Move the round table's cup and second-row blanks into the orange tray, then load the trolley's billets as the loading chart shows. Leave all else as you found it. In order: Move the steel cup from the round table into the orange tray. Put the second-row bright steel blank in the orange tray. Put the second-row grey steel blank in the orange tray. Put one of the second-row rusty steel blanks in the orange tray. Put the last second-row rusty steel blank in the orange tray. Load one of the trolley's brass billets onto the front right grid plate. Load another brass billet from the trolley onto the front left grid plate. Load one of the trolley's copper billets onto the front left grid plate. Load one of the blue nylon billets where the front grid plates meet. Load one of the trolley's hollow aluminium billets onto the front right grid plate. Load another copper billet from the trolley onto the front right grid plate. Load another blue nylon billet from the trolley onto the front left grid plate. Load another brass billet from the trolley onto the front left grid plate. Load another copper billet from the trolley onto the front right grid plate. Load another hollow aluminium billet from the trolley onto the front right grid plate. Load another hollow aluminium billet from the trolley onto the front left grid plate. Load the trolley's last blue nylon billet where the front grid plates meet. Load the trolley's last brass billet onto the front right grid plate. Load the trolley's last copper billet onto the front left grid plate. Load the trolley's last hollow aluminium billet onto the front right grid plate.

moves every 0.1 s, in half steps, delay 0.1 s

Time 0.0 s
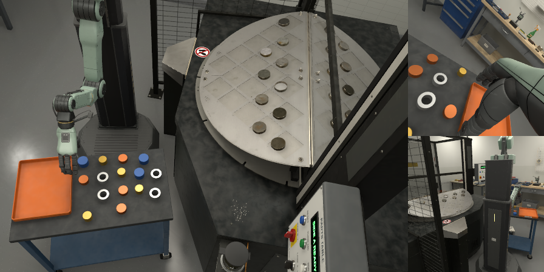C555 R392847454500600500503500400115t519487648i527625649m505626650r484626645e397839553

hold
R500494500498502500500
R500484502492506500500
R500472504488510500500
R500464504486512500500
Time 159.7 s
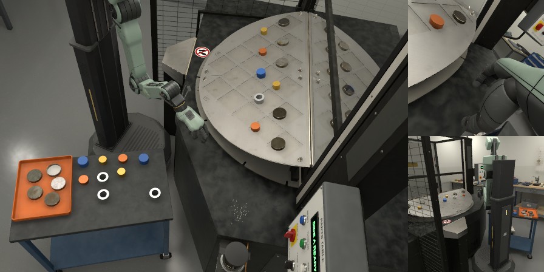C555 R521847490512599496569489429071t519511648i531601650m509601650r487548580e450842571

R394554483504518507500
R393552484503516509500
R391552486501516507500
R390550487501518507500
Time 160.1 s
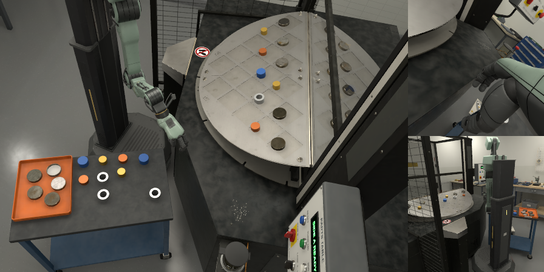C555 R497859486507600497560494420071t519511648i531601650m509601650r487548580e443843581

R390548487503518509500
R391548486503516509500
R398546487504516507500
R418536490503514506500
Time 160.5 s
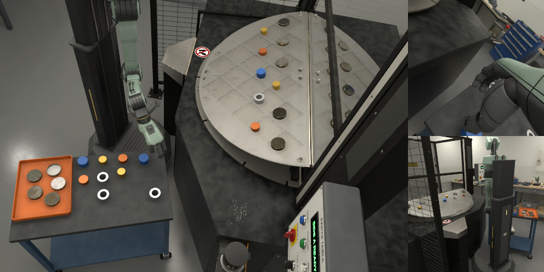C555 R473869483503600499550498413071t519511648i531601650m509601650r487548580e441843587

R442524495500510506500
R470514498
hold
R499500499
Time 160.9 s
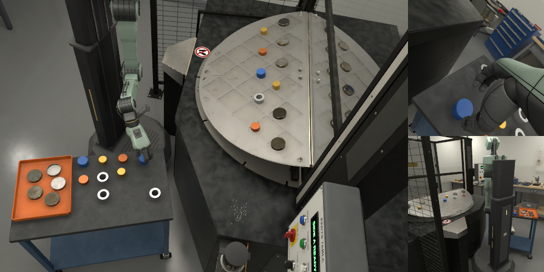C555 R463873482501600500545499411071t519511648i531601650m509601650r487548580e441843589

hold
R500502500t500503500i500498500m500498500
R500518500t500506500i500494500m500495500
R500536500
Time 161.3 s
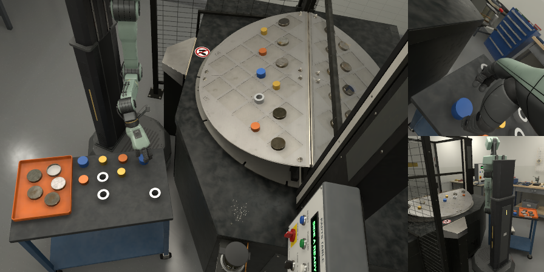C555 R463875482500600500545500411067t519513648i531599650m509599650r487548580e441843589

R499546499t500505500i500495500m500495500
R499546499500500500500t500504500i500495500m500495500
R500544500t500504500i500495500m500495500
R499540501t500504500i500495500m500495500
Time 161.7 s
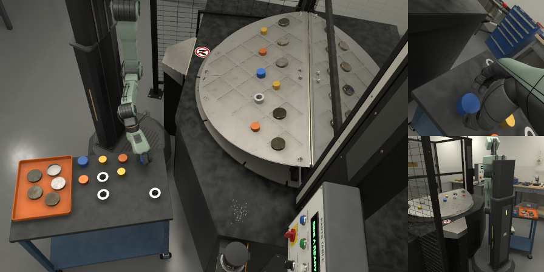C555 R463885482500600500545500411055t520519649i531592650m508593650r487548580e441843591

R499530501t500504500i500495500m500495500
R500518500t500504500i500496500m500495500
Rt500504500i500496500m500495500
R500502500t500499500i500496500m500495500
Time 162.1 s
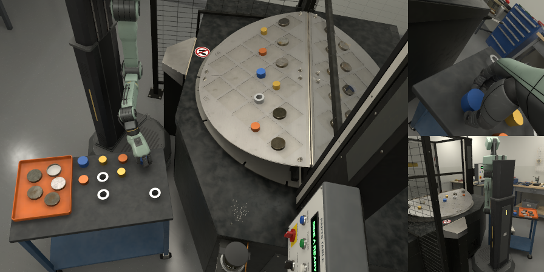C555 R463890482500600500545500411045t520522649i531586650m508587650r487548580e441843592

Ri500499500m500501500
Rt501514498i499495499m499494498r500500499
Rt502530494i498489498m499489496r500500496
Rt503539489i498483496m499482494
Rr500500496
Rt503537488i498480495m500480493r500500497
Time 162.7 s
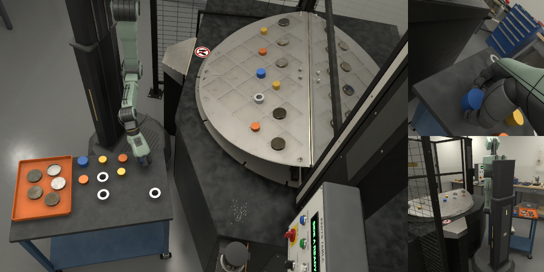C555 R462890482500600500545500411041t520525649i531585650m508586649r487549576e441843592

R500496500r500500497
R500480500r500501497
R501456499r500501497
R506428500
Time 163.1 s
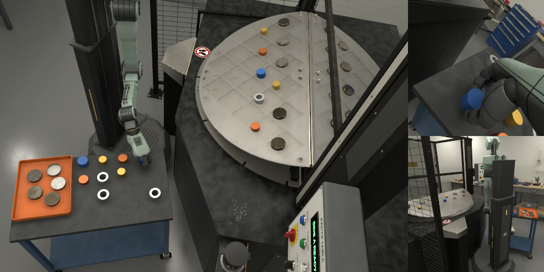C555 R462887482500600500545500410041t519525649i531585650m508586649r487549572e441843592

R517410503500498500500r500501497
R548418509500492500500
R578436514499486499500
R593448516500484497500t504537488r500501498
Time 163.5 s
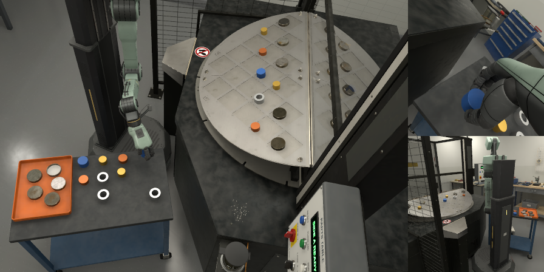C555 R470869483500600499548499412041t519525649i531585650m508586649r487550569e441843587

R599452519500484497500
R599454519499484496500
R597456520499484496500
R597454526497484497500
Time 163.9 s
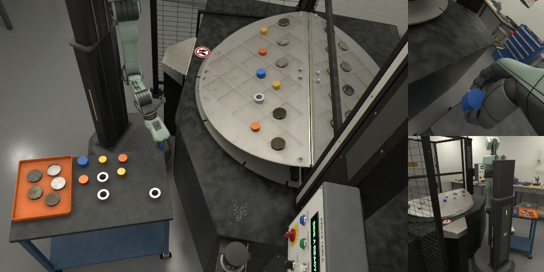C555 R491859487502600498558497419041t519525649i531585650m508586649r487551567e443843581

R594458534499484496500
R590460544499484496500
R585460554499484496500
R581462564499484496500
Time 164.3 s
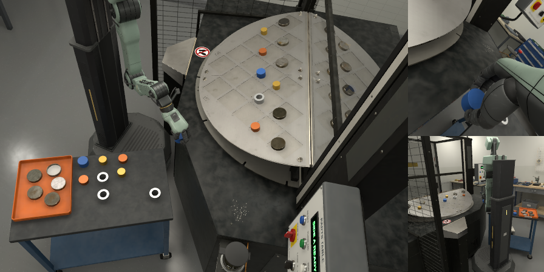C555 R512850495503600496567495426041t519525649i531585650m508586649r487551567e447843576

R575466572499486496500
R568470579499486496500
R564472583500486497500
R562472584500486497500
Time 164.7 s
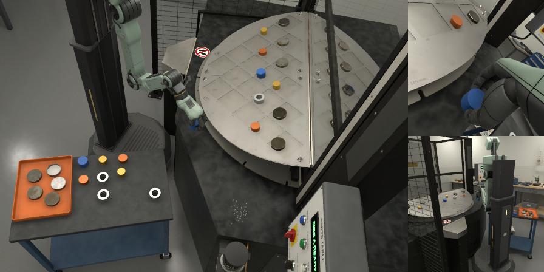C555 R528843512506600494575492434041t519525649i531585650m508586649r487551567e451842577

R562472584500488497500
R561474586500488497500
R559474587499486499500
R554476590499484499500
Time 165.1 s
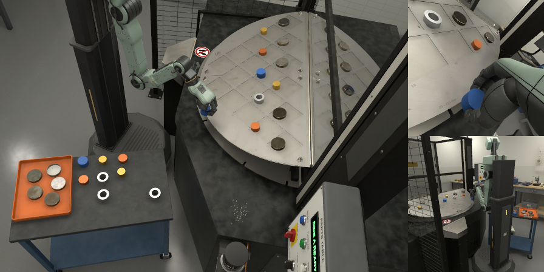C555 R541837531507600494580490441041t519525649i531585650m508586649r487551567e456842577

R548482596500484497500
R541486600499484496500
R534488601499484496500
R525494604500482497500
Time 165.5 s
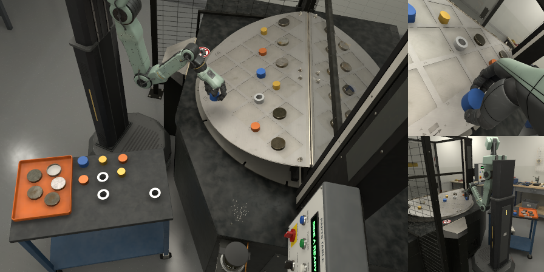C555 R552833552510599492586488451041t519525649i531585650m508586649r487551567e460841581

R520498606500482497500
R517500606499482499500
R517500606499482499500
R521500605500482497500
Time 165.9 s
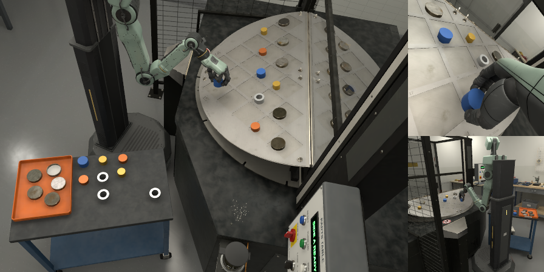C555 R556832576512599492592485463041t519525649i531585650m508586649r487551567e460841586

R527500605500480497500
R531498604497480497500
R534496601497480497500
R541494600500478497500
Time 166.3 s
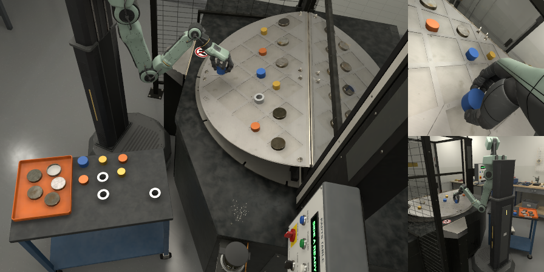C555 R562832599515598491596483477041t519525649i531585650m508586649r487551567e465840591

R547492597500478497500
R549492594499480496500
R551492593499480496500
R555492591499478496500
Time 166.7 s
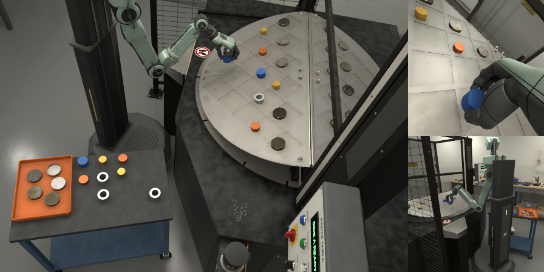C555 R573831621519598492598481493041t519525649i531585650m508586649r487551567e474837599

R559492590497478497500
R561492589497480497500
R564494586500480497500
R565494584500480497500
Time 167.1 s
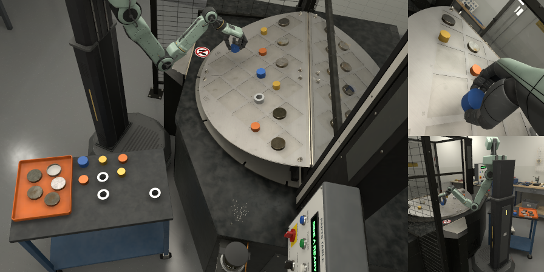C555 R586829641521597492598480509041t519525649i531585650m508586649r487551567e485830608

R567492583499482496500
R567494583500482494500
R565500579500482494500
R556526557499486496500
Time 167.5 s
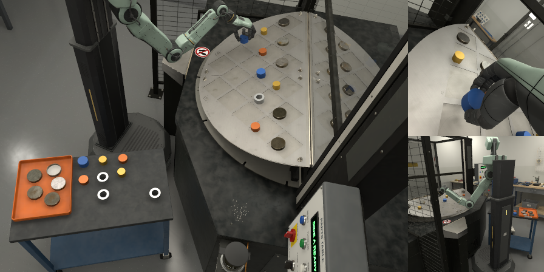C555 R600828660524597494595478523041t519525649i531585650m508586649r487551567e496821616

R543552530500492497500
R528556509503496497500
R514546497503498497500
R502532493
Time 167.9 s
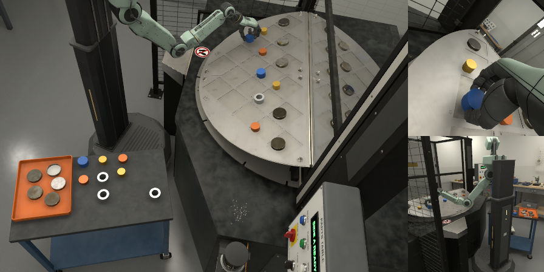C555 R608839667525597495593478528041t519525649i531585650m508586649r487551567e497820617

R493520496t505537488m499481494
R489510500
R487506501
hold
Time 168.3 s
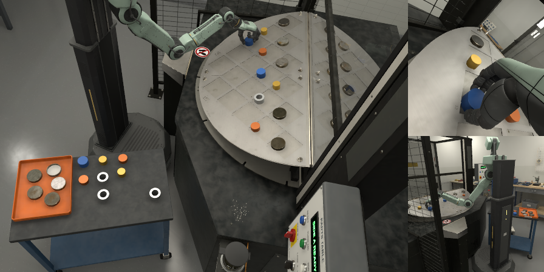C555 R607842667526597495593477528041t520526649i531585650m508586650r487551567e495822616

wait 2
Rt502519496i499489498m500490497
R500502500t500499500i500499500m500499500
Ri500501500m500501500
hold
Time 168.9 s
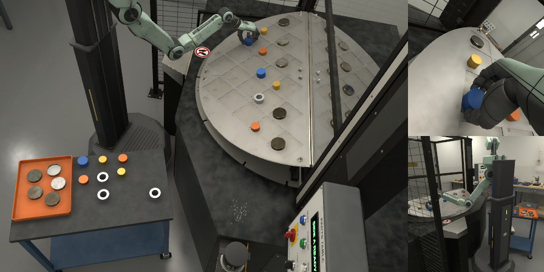C555 R607842667526596495593476528044t520524649i531586650m508587650r487551567e495822616

Rt500501500i500501500m500501500
R499498499t500499500i500501500
R494480500t500495500i500504500m500504500r500500501
R486458500t500492500i499508500m500508500r500498506
R468432492500504500500t500491500i499510500m500511500
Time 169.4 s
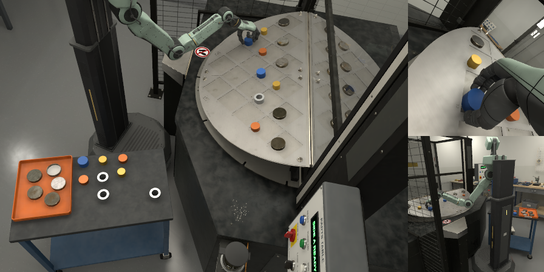C555 R606839667526597495593477528051t520521649i531590650m508591650r487551568e495822616

R449426477501508501500t500495500i500506500m500506500r500499506
R433458451501514501500m500501500r500499507
R421498427503520503500
R415518415503524503500r500499504
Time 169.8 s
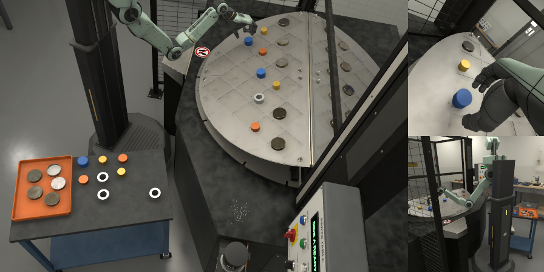C555 R593828659525597495595476520065t520515649i531598650m508598650r487549577e488828613

R415520412501526504500
R415522412501526504500r500500501
R418522410501526504500
R429518401503530506500
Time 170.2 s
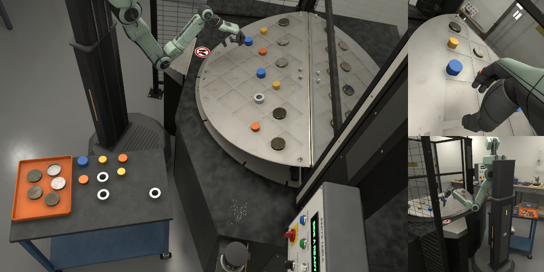C555 R574832640523597493597477501064t520514649i531598650m508598650r487548579e472837603

R441512393504532504500
R457508386504534504500
R468506381503536506500
R476502378503536506500
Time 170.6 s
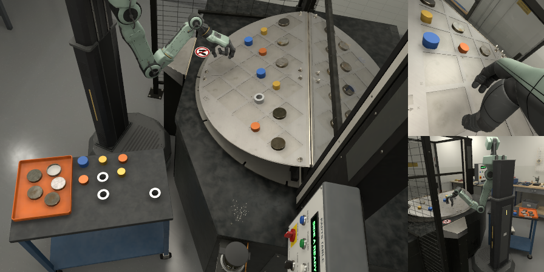C555 R562834616519598493595480477064t520514649i531598650m508598650r487548580e462841594

R479500378503534503500
R478500377503530503500
R475502377500528503500
R474502378500524503500
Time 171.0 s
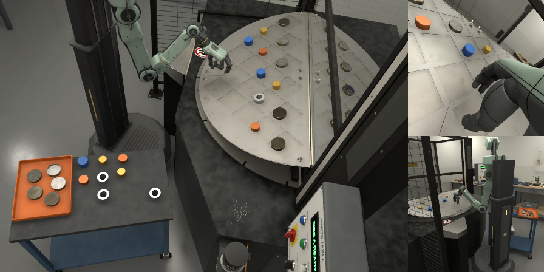C555 R557834590515599492588483455064t520514649i531598650m508598650r487548580e458842588

R472502379500520503500
R471502378500518503500
R471502378501518501500
R469502376500518500500
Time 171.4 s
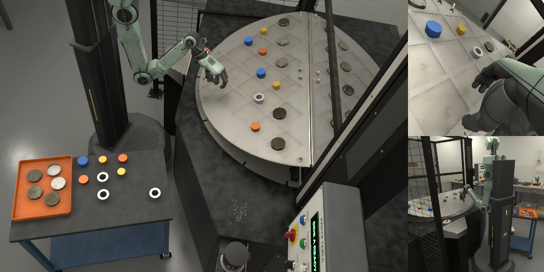C555 R550835560512599493579486441064t520514649i531598650m508598650r487548580e455842584

R468502378499518501500
R467504379500518503500
R462506381501518501500
R452510388500518500500
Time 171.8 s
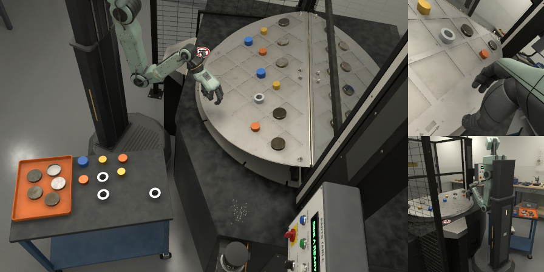C555 R543836537510599493572488432064t520514649i531598650m508598650r487548580e455842579

R439516394499518501500
R425522405499518501500
R415526415501516501500
R406530424501516501500
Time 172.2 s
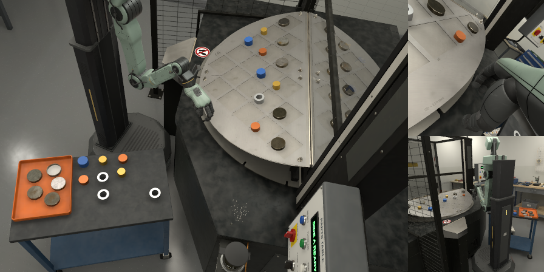C555 R529840515508599493563489423064t520514649i531598650m508598650r487548580e449843578

R401532432500514503500
R399534436499514501500
R398534438499514501500
R398534438500514503500
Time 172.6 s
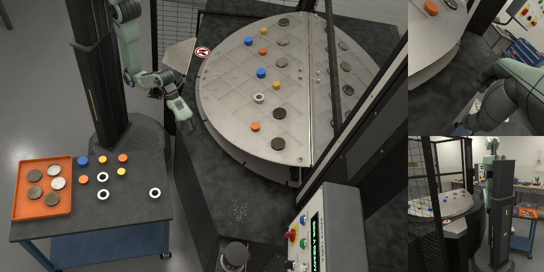C555 R507847500508600494555491417064t520514649i531598650m508598650r487548580e442843584

R401534438500514503500
R399536436500514503500
R399536436500514503500
R398536438501514504500
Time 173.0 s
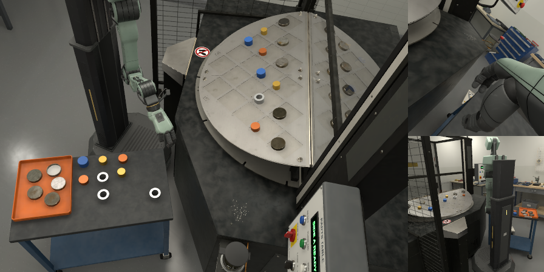C555 R485854486506600494547492412064t520514649i531598650m508598650r487548580e442843584

R398534440501514504500
R395534449500518503500
R389534460501520501500
R384532476503522503500
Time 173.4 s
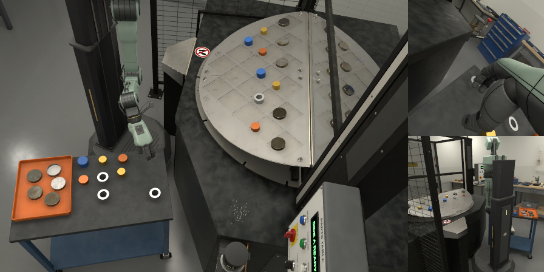C555 R462862474505600495536494407064t520514649i531598650m508598650r487548580e441843581

R383530488503524506500
R381530504503526506500
R382528517504528504500
R385526525504528504500
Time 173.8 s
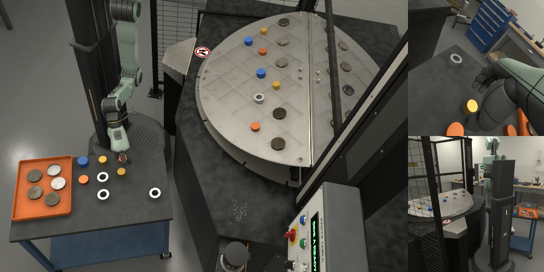C555 R436868473503600497519497402064t520514649i531598650m508598650r487548580e441843582

R391526525504528504500
R413520520504522504500
R439514515501516504500
R467508507501508504500
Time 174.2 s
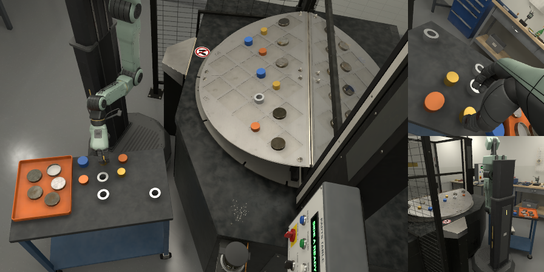C555 R415873478501600499501499400064t520514649i531598650m508598650r487548580e441843584

hold
hold
hold
R500518500t500502500i500499500m500498500
